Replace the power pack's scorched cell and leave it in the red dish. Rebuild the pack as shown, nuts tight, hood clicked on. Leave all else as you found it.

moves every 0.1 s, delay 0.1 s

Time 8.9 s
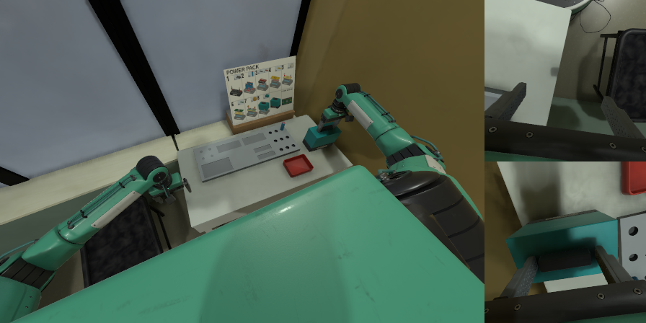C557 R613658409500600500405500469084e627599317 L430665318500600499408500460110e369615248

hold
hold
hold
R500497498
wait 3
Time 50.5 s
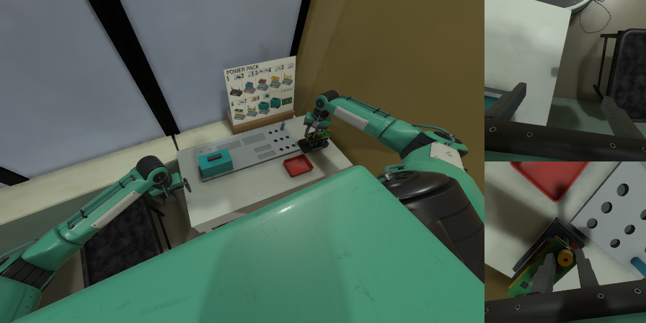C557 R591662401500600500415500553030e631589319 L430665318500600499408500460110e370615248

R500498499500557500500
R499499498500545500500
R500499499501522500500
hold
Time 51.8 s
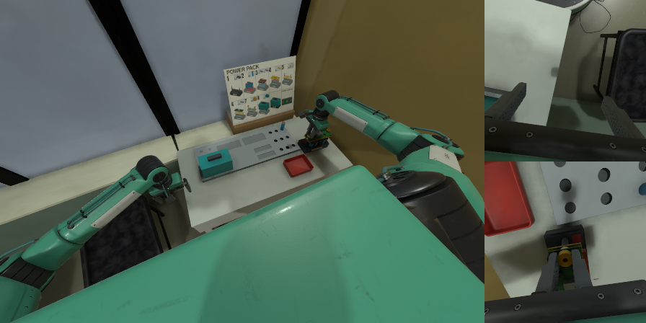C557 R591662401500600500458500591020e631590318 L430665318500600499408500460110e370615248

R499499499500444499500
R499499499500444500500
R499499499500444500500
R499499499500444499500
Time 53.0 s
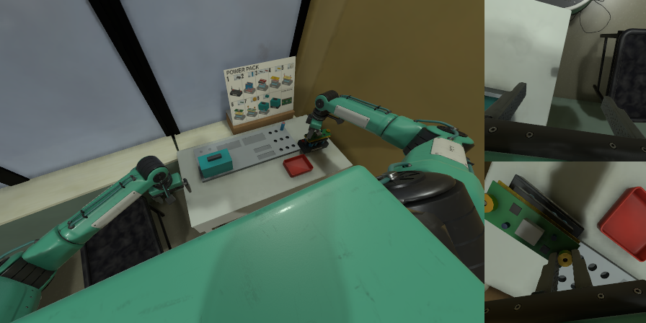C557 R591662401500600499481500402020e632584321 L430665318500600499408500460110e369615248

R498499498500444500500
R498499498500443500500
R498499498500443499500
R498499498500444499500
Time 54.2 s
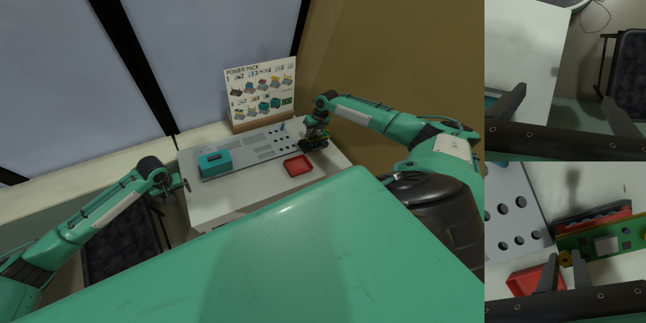C557 R591661401501600500598499522020e632581321 L430665318500600499408500460110e369615248

hold
hold
hold
R499488498
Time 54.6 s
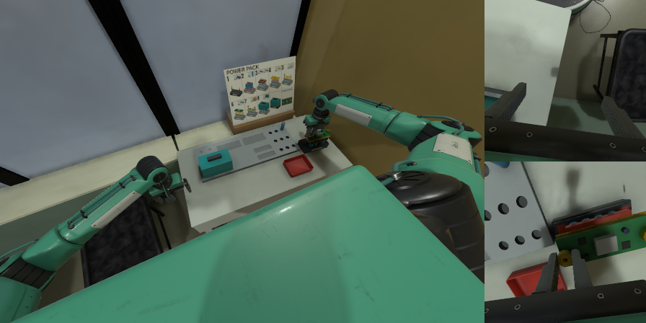C557 R591661401501600500598499522020e632581321 L430665318500600499408500460110e369615248

R495479497500504500500
R479475495500514500500
R462477494500524500500
R447482492500532500500
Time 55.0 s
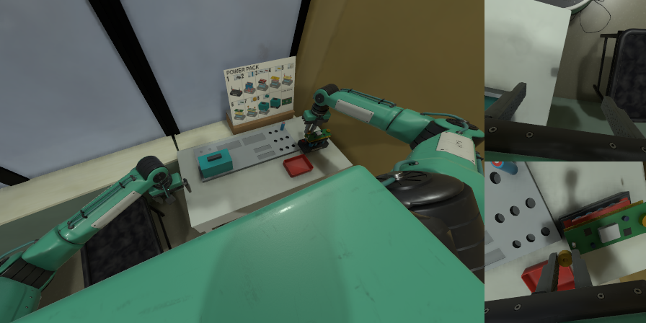C557 R579651399501600500600499496020e632581323 L430665318500600499408500460110e369615248

R438487491500538500500e478519518
R435492490500540500500
R435493490500541500500
R435496489500541500500
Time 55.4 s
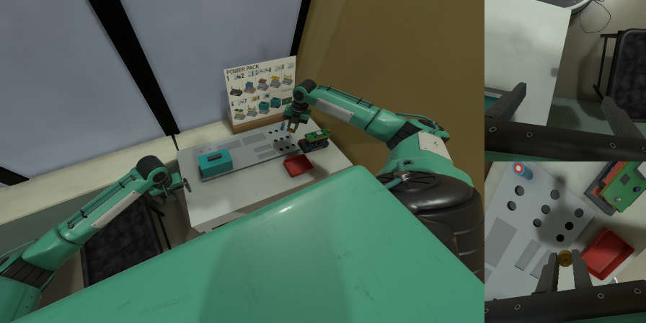C557 R555648396501600499585499447020e621589331 L430665318500600499408500460110e370615248

R435498489501541500500
R434500489501541501500
R434501490500541501500
R435503489500541500500
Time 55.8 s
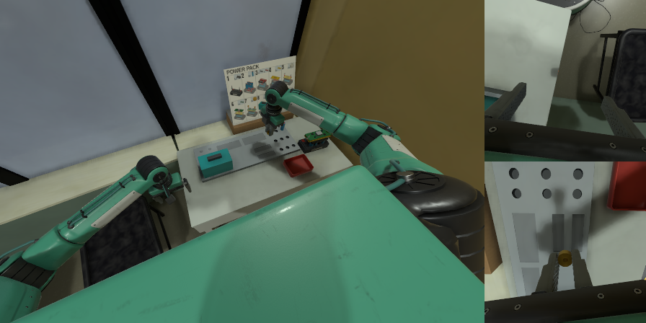C557 R523648392500600499532499405020e602602338 L430665318500600499408500460110e370615248

R435504489500541500500
R435506490501541500500
R435509490501541500500
R436512489500541501500
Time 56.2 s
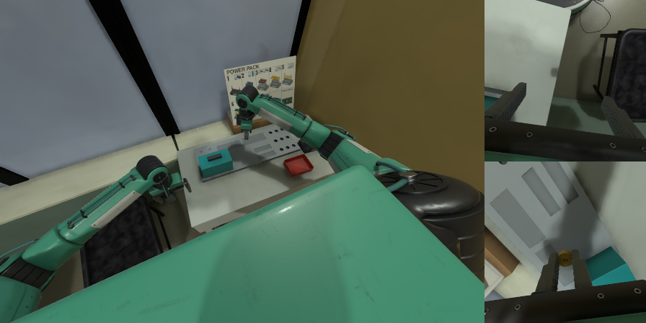C557 R495652388501600499472500404020e577612342 L430665318500600499408500460110e370615248

R437514490500540501500
R439519490501539500500
R441524491501538500500
R448532492501534501500
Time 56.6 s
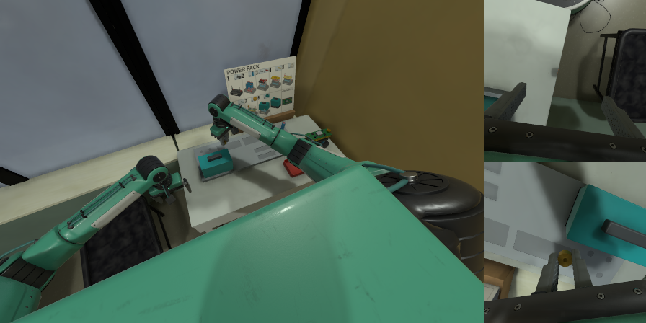C557 R472660384501600499428500430020e551620339 L430665318500600499408500460110e370615248

R457537493501528501500
R474535495501517500500
R489528498501508500500
R498519500500503501500
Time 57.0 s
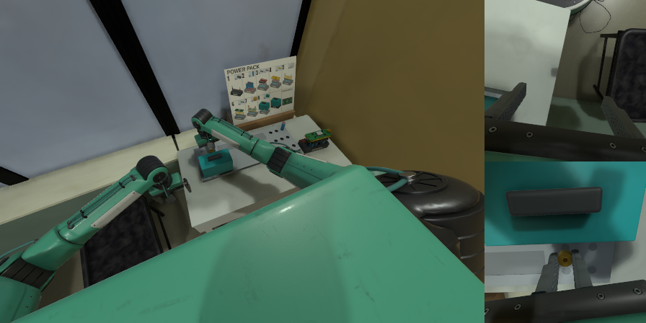C557 R459674382501600500412501453020e538623333 L430665318500600499408500460110e371615248

R501511500
R502505500
R502504499
hold
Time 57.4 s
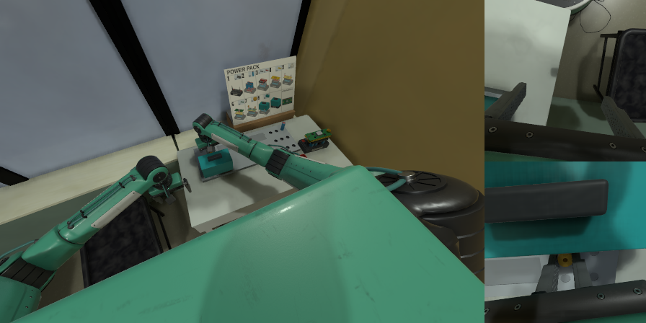C557 R459678382500600499411500454020e537624332 L430665318500600499408500460110e370615248

R501500500
hold
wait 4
R502499500
hold
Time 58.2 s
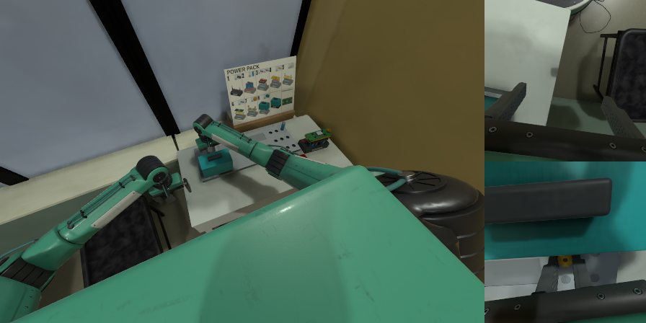C557 R459678383500600499411500454020e538624332 L430665318500600499408500460110e370615248

hold
R501499499
hold
R501501500
R500505502
R500508503
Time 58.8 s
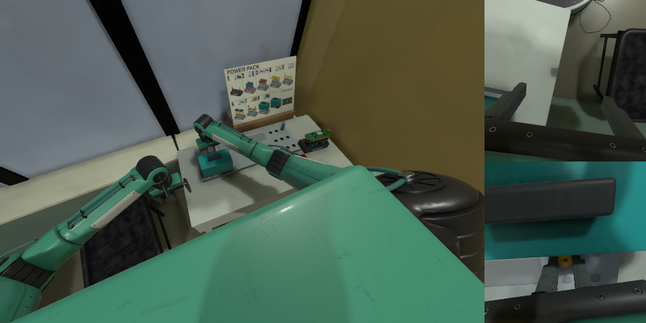C557 R459680383500600499411500454020e537624332 L430665318500600499408500460110e370615248

R500508502
R500505500
hold
hold
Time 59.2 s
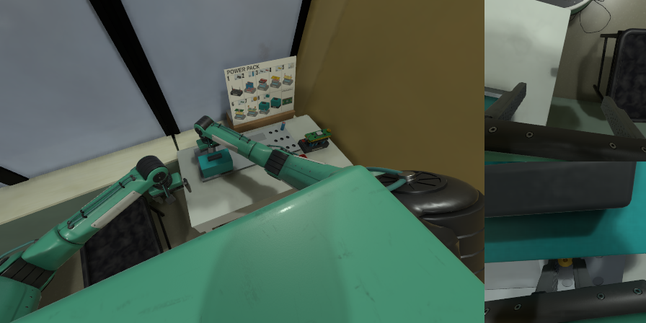C557 R459682384500600499411500454020e536624332 L430665318500600499408500460110e370615248

hold
R501501499500501500511
hold
hold
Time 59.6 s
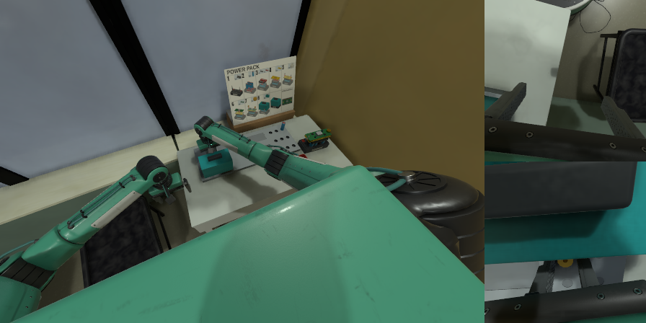C557 R459682384500600499411500455031e536624332 L430665318500600499408500460110e370615248

hold
R501492499
R501482499
R508473501500503500500
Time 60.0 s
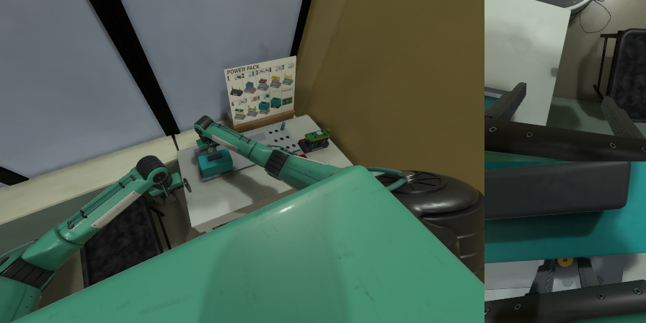C557 R459677384500600499411500455031e537624332 L430665318500600499408500460110e370615248

R521468503500510500500
R537469505500519500500
R551473508500526500500e537505500
R560478509500530500500e541506498
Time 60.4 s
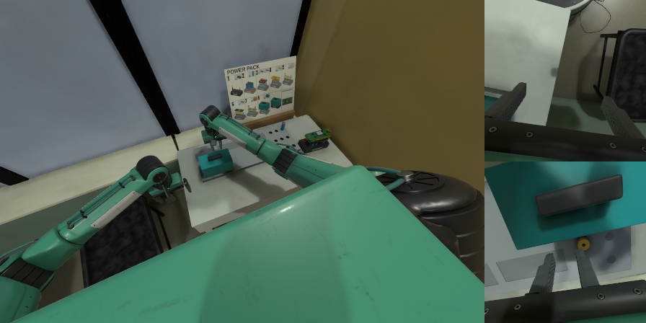C557 R473666386500600500402500479031e549625333 L430665318500600499408500460110e370615248

R563482510500532500500e540506494
R564485510500533500500
R563487510500533500500
R563488510500533499500
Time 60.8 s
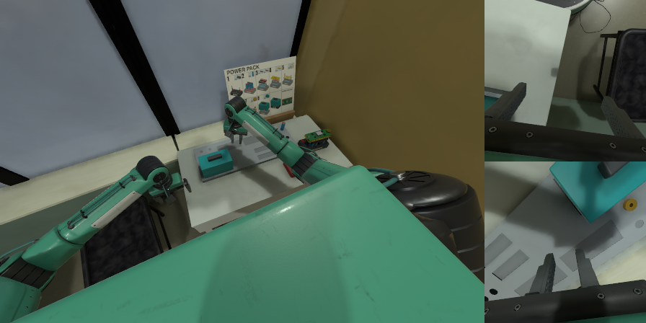C557 R500660391499600500404499527031e566629329 L430665318500600499408500460110e370615248

R564489510499533499500e536499494
R564489510500533500500e549487501
R564490510500532500500e559476505
R564491510500532500500e558471503
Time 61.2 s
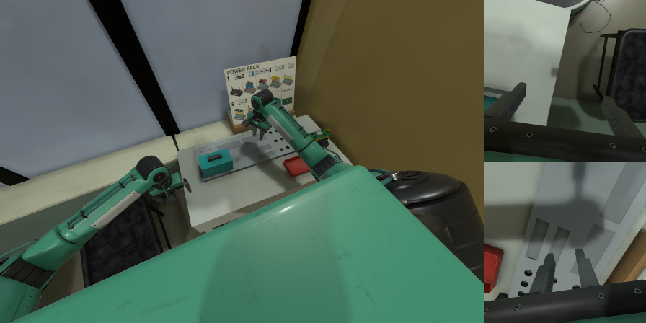C557 R527655395500600500428500569031e587624328 L430665318500600499408500460110e370615248

R564492510500533500500e546479496
R563492510500533500500e533489490
R562493509500533500500e526494488
R563493510500533500500
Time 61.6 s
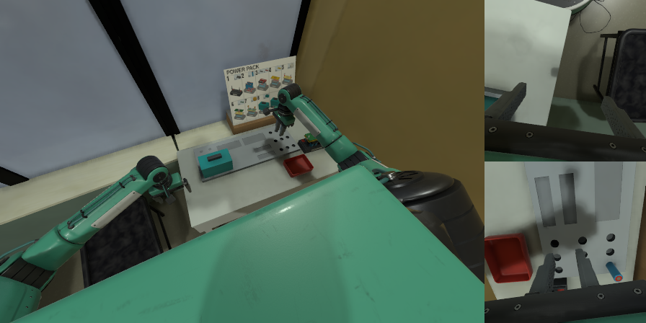C557 R555652400500600500470500595031e604618323 L430665318500600499408500460110e370615248

R564495510500533499500
R563496510500533499500
R563496509500533500500
R563497510500533500500
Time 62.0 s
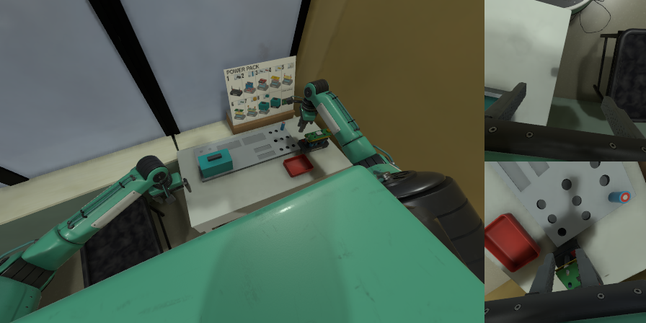C557 R586651405499600500526501597031e612615319 L430665318500600499408500460110e370615248

R563499510500533499500e512490498
R562501510500532499500
R560503509501531499500
R549507507501526499500
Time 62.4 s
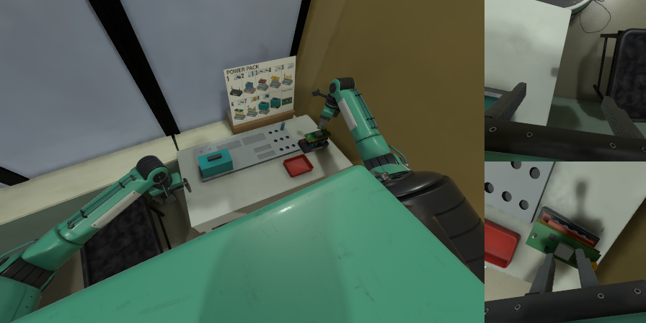C557 R612652410500600500567500574031e616612318 L430665318500600499408500460110e369615248

R534511504500518499500
R519509502500509499500
R506504500501503499500
hold
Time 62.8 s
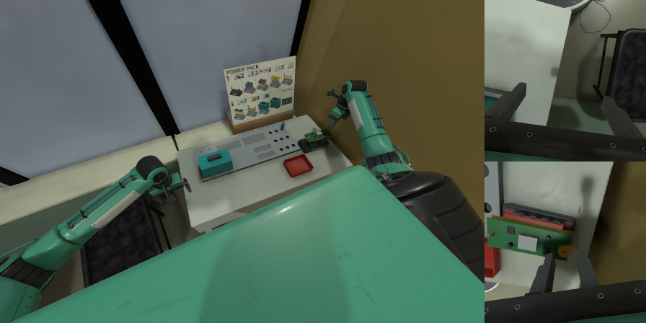C557 R619656411500600500576500565031e616611318 L430665318500600499408500460110e369615248

hold
R499498499500500500500
hold
hold
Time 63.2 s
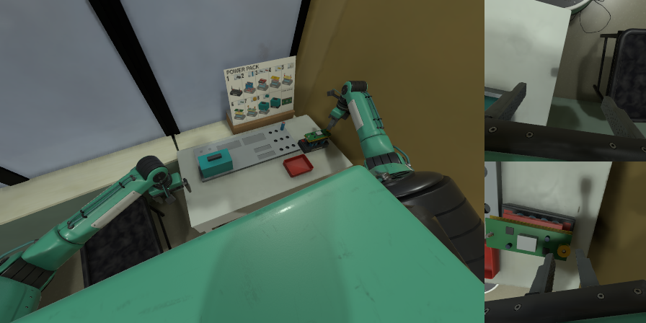C557 R619656411500600500576500565031e616611319 L430665318500600499408500460110e369615248

hold
hold
R498498499
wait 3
R500505497
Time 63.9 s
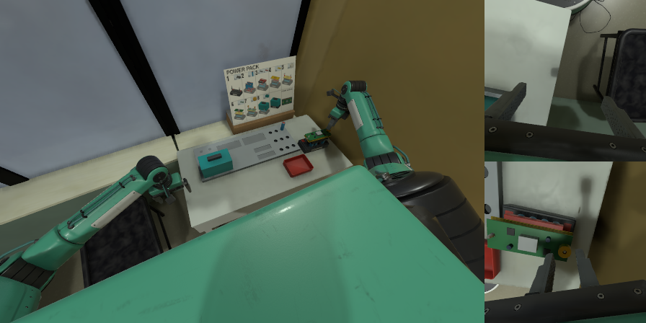C557 R619656411500600500576500565031e616611319 L430665318500600499408500460110e370615248

R500512496
R499516497
R500514498
R500508498
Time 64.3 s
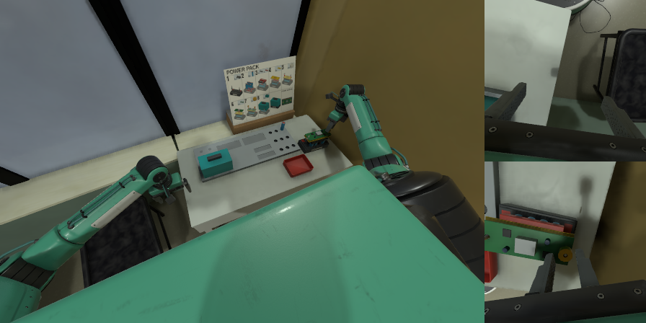C557 R619661411500600500576500565031e615613318 L430665318500600499408500460110e369615248

hold
R499499499
hold
R499499499500500500470
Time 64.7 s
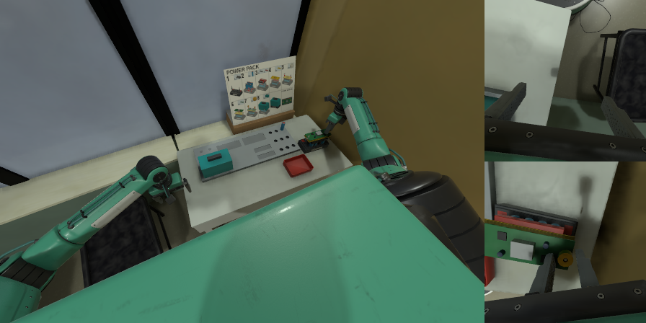C557 R619663411500600500576500565029e615613318 L430665318500600499408500460110e370615248

hold
R500498498
hold
R500498498500496500500
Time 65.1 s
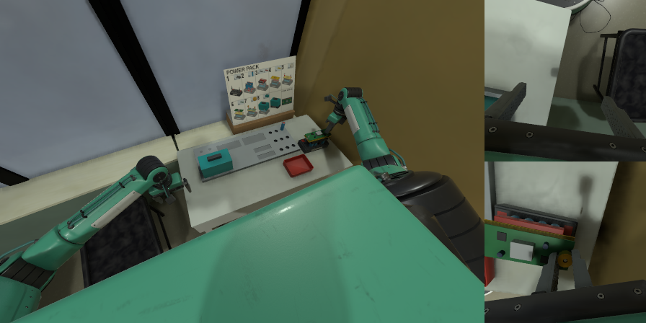C557 R619663410500600500576500565020e615613317 L430665318500600499408500460110e370615248

R499498498500476500500
R499498498500455500500
R499498498500446500500
R499498498500444500500e512485502
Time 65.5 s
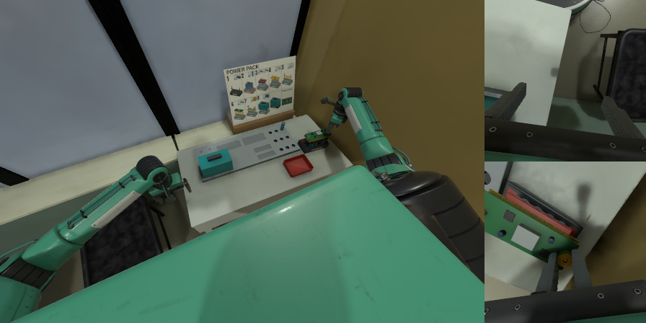C557 R619663410500600500531500595020e618610317 L430665318500600499408500460110e369615248

R499498499500443500500
R499498499500443499500
R499498499500444499500
R499498499500444500500
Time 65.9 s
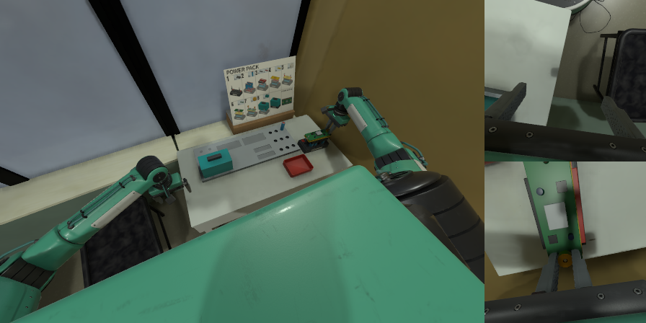C557 R619663411500600500441500581020e623604317 L430665318500600499408500460110e369615248

R499498499500444500500
R499498499500444500500
R499498499500443499500
R499498499500444499500
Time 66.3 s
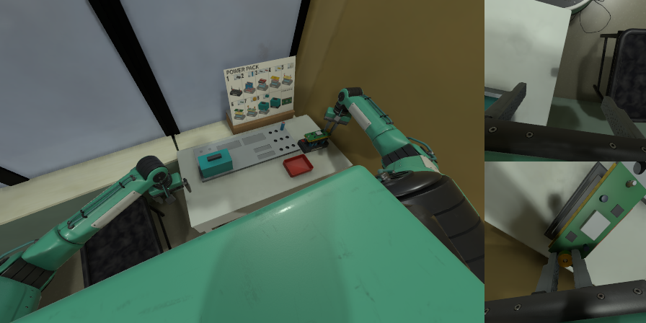C557 R619663411500600500402500520020e626600318 L430665318500600499408500460110e369615248

R499498499500444499500
R499498499500443499500
R499498499500444499500
R499498499500444499500
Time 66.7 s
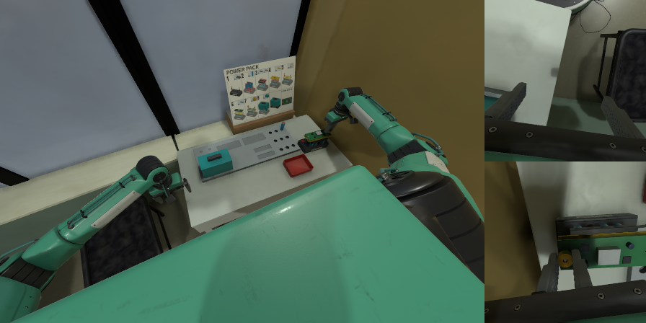C557 R619663410500600500420500440020e628596318 L430665318500600499408500460110e369615248

R499498499500444499500
R499498499500447500500
R499498499500467500500
R499498499500488500500
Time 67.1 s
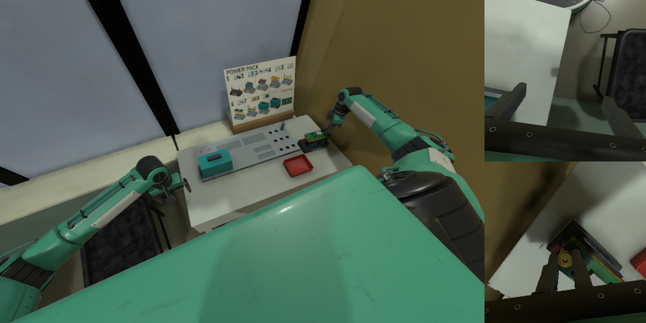C557 R619663410500600500477500403020e629593319 L430665318500600499408500460110e369615248

hold
hold
R498498499500501500510
hold
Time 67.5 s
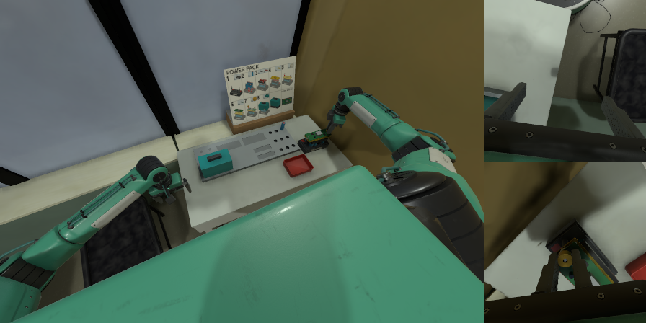C557 R619663410500600500479500402030e629593319 L430665318500600499408500460110e369615248

hold
hold
R501499498500504500500
R500499499500524500500
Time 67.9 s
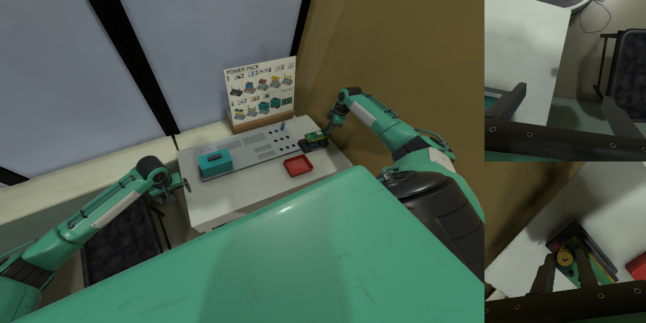C557 R619663410500600500476500403030e629593319 L430665318500600499408500460110e369615248

R500498499500546500500
R500498498500556500500
R500498498500558500500
R499499498500558500500
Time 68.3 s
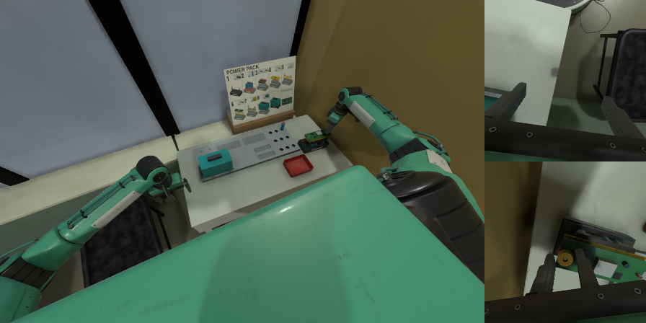C557 R619663410500600500416499446030e627596318 L430665318500600499408500460110e369615248

R500499499500559500500e495507501
R500499499500558500500
R499498499500558500500
R499499498500558500500
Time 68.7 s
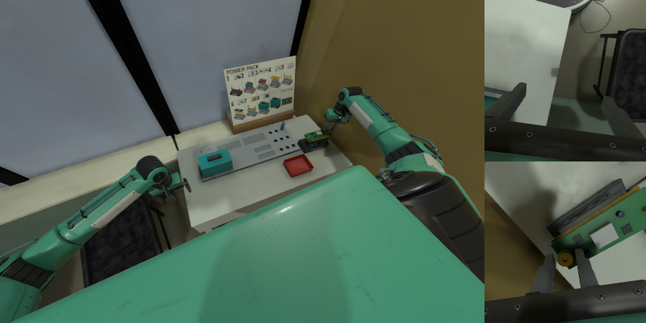C557 R619663411500600500408500540030e626600318 L430665318500600499408500460110e369615248

R500498498500558500500
R500499498500559500500
R500499499500559499500
R499499499500558500500
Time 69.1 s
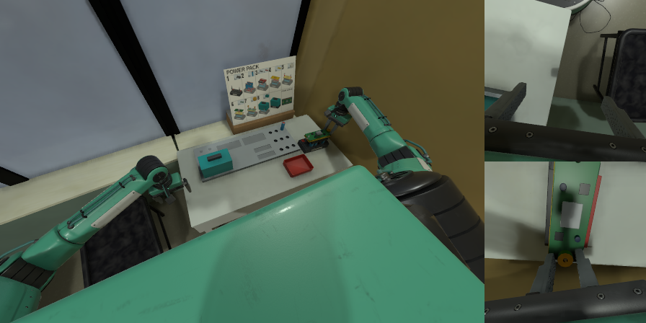C557 R619663410500600499462501592030e622605318 L430665318500600499408500460110e369615248

R499498499501558500500
R500499498501558500500
R500498498500558500500
R499498499500558500500e487510503
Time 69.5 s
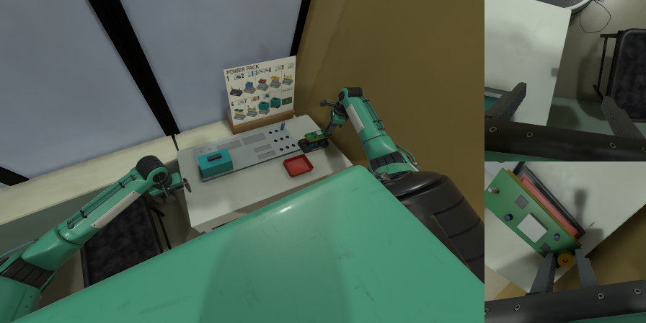C557 R619663410500600500555501583030e617611317 L430665318500600499408500460110e369615248

R499499499500554500500
R500499498500534499500
R500499498500513499500
hold
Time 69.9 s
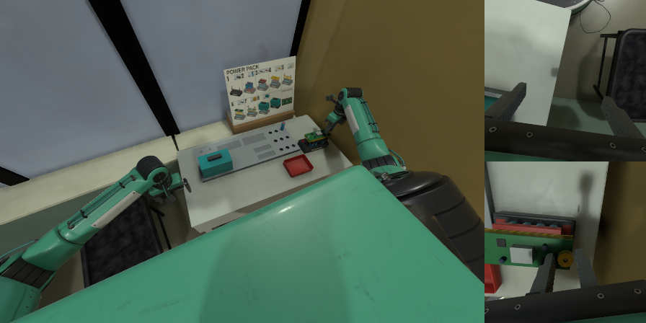C557 R619663410500600500584500554030e614614318 L430665318500600499408500460110e370615248

hold
R499498499500499500471
hold
hold
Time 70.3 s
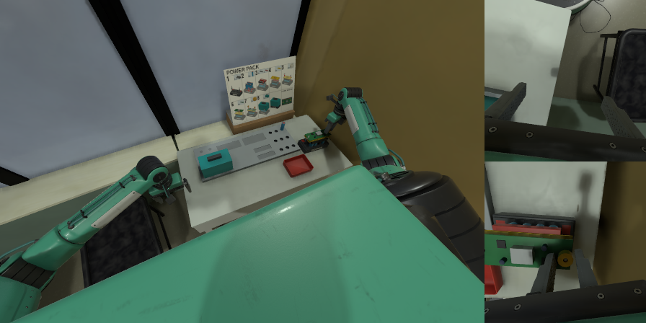C557 R619663411500600500584500554020e614614318 L430665318500600499408500460110e370615248

hold
R500499498500496500500
R499499499500476500500
R499499499500454500500
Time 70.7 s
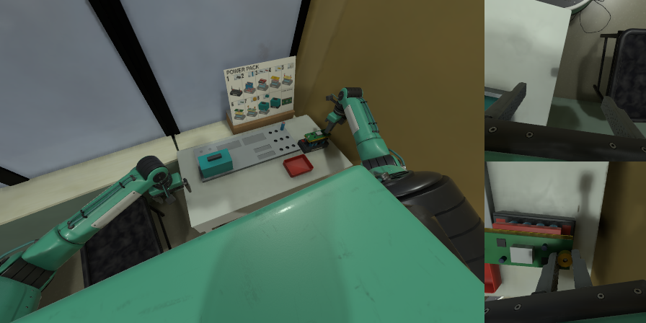C557 R619663411500600500575500566020e615613318 L430665318500600499408500460110e370615248

R499499499500444500500
R500499499500442500500
R499499499500442500500
R499499499500442500500
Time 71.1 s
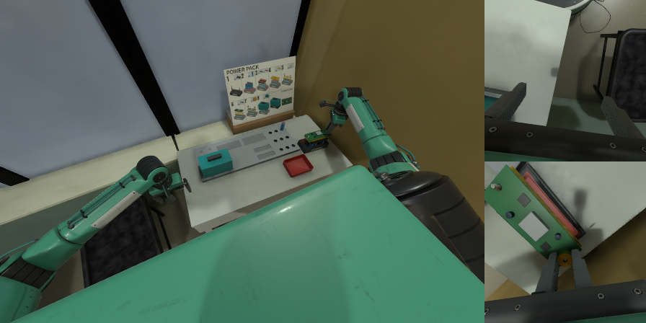C557 R619663411500600500489500599020e620608318 L430665318500600499408500460110e370615248

R499499499500441500500
R499499499500441500500e509486503
R499499499500442500500
R499499500500442500500
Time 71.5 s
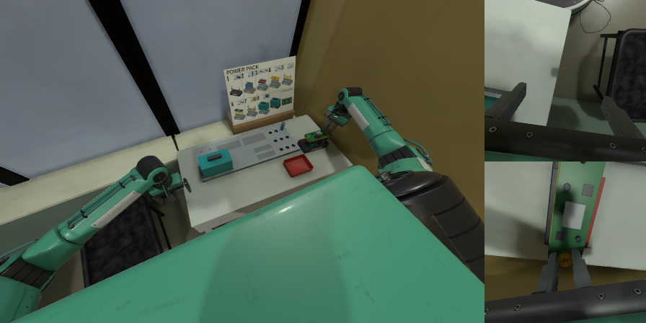C557 R619663411500600500423500564020e624602318 L430665318500600499408500460110e369615248

R499499500500442500500
R499499500500442500500
R499499499500441500500
R498498499500441500500
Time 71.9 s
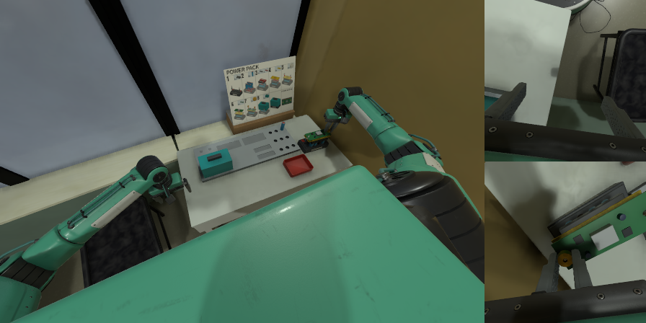C557 R619663411500600499404500471020e627597319 L430665318500600499408500460110e369615248

R498498499500442500500
R498498499500442500500
R498498499501442500500
R498499499501446500500
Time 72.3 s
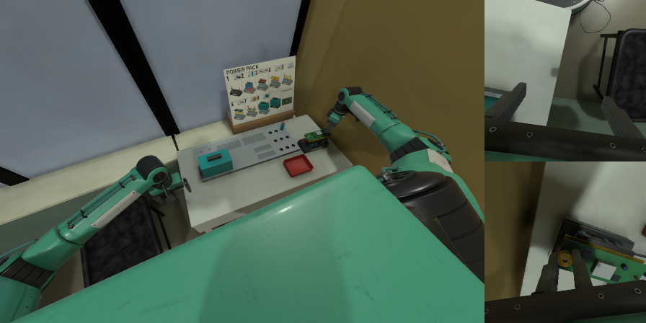C557 R619663410500600499459499409020e628594319 L430665318500600499408500460110e369615248

R498499499500466500500
R498499499500487500500
hold
hold
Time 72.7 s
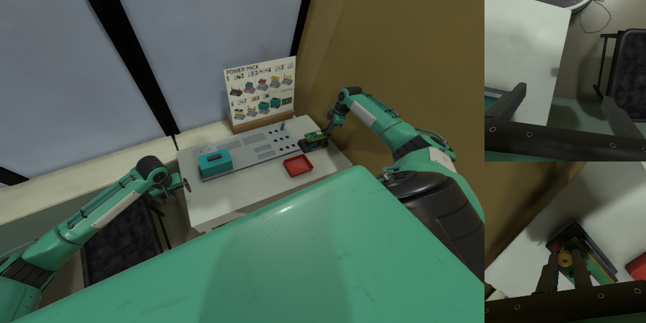C557 R619663411500600499479499402020e629593319 L430665318500600499408500460110e369615248

R498499499500500500510
hold
hold
hold
